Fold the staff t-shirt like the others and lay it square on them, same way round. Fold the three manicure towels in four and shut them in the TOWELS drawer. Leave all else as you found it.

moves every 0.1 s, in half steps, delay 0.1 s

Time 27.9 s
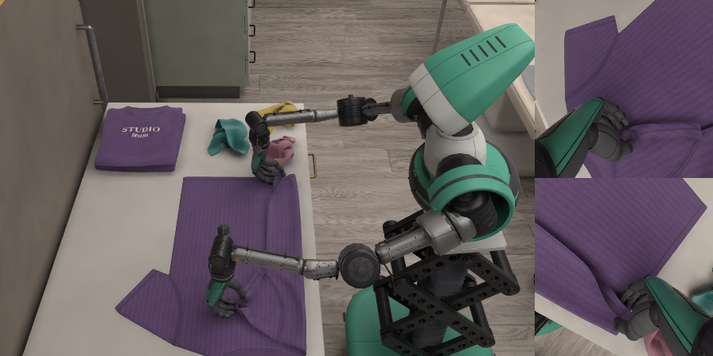C542 R510827616572570499430572500025t515527624i521567625m504567625r488567622l472569609e571784646 L481828492559581499581441500025t515473624i521433625m504433625r487432622l472430609e555778478

R502498501501502527500 L508500498500500525500
R500498500499500527500 L508502500502500522500
R500500500499500527500t500501500i500501500m500501500r500498500l500499500 L506502500502500522500
R500500502501500527500t500505499i500498500m500497499r500495500l500495500 L506502499500500525500
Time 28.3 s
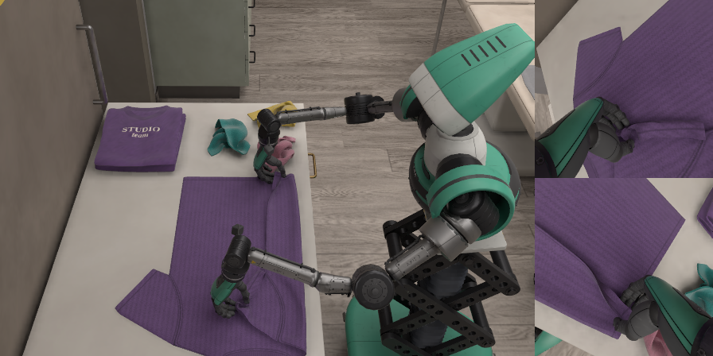C542 R510828616557582499418557500027t515527624i521567625m504570626r488567622l472569609e578786652 L482828492544590499590456499025t515473624i521433625m504433625r487432622l472430609e564786470

R502500500501500527500t501509498i500496499m500495498 L506500499500500525500
R502498500499500527500t501510498i500495499 L506500499500500523500
R500500500499500527500 L504502499500500523500
R500500500501500527500t500501500i500499500m500499500l500499500 L504502501500500525500
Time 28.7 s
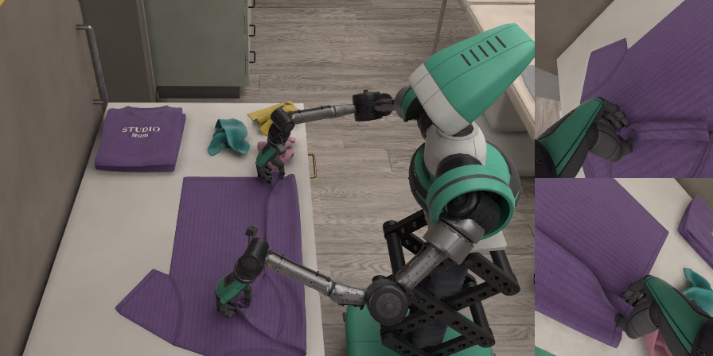C542 R510828616540592499408540501015t516534623i521563624m504566624r488563622l472565609e585787658 L483829492527596499596473499025t515473624i521433625m504433625r487432622l472430609e572792464

R500500500501500527500t499497501i500501501m500499501r500498500l500498500 L504502501502500524500
R498500500499500527500t499496501 L502500500502500522500
R498502500499500527500 L500500498500500523500
R496504501501500527500t500498501r500498500l500499500 L496502501500500523500
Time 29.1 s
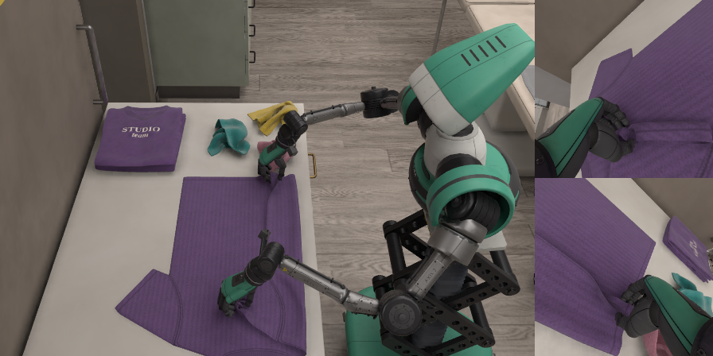C542 R509829616521598499402521500015t515534623i521563625m504565625r488561622l472563609e593787663 L483829492510600500600490499025t515473624i521433625m504433625r487432622l472430609e579796459

R494504501501502527500t500498501 L494502500500500523500
R492502500500502525500 L491500498499500521500
R490502501500500523500m500499500l500499500 L490500501501500518500
R488502501501500518500 L488502501502500514500
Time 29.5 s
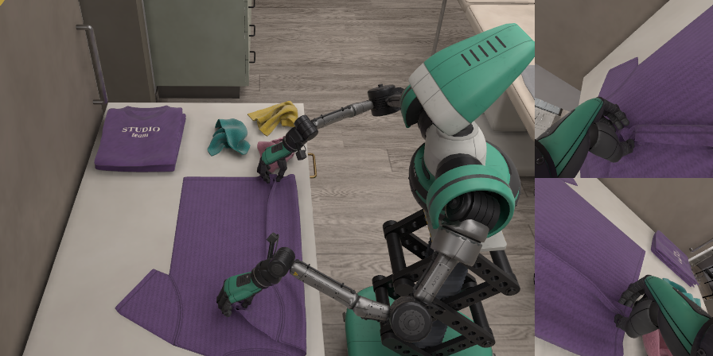C542 R507829616501600500400501501017t515532624i521564625m504565625r488559622l472562609e599787666 L481829492493600500600507499025t515473624i521433625m504433625r487432622l472430609e585799457

R485500500499500513500 L484502500500500508500
R481500499500500506500 L482500501
R477500500 L477500500
R475500500500500502500t500495500i500503500m500503500r500508500l500508500 L473500501
